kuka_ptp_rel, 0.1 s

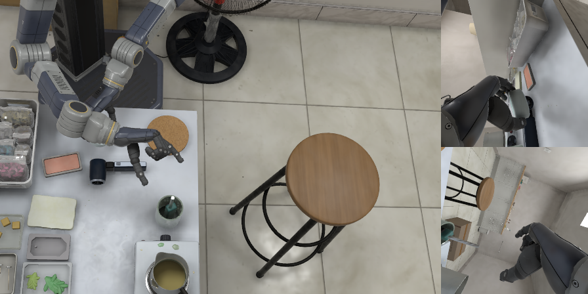R joints 63 30 -43 90 79 -55 -127, 607 -329 290, 94 -15 -31, 20 98 10, 59, tips 15 -4 124, 15 97 125, 6 43 74, -10 40 66, -22 39 60. L joints -28 33 -55 64 17 -24 -38, 365 -315 85, 60 -33 -73, 32 93 -16, 62, tips 15 -10 125, 20 -87 125, 4 -87 125, -12 -81 122, -28 -83 109. Torso joints 609. Camera 873 -707 1560, -15 38 -91, 72 68 16

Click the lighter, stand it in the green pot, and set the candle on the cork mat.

L: PTP_REL {A1 0.37, A2 -0.50, A3 1.57, A4 0.67, A5 0.30, A6 -1.30, A7 2.01}
L: GRIP(47.7)
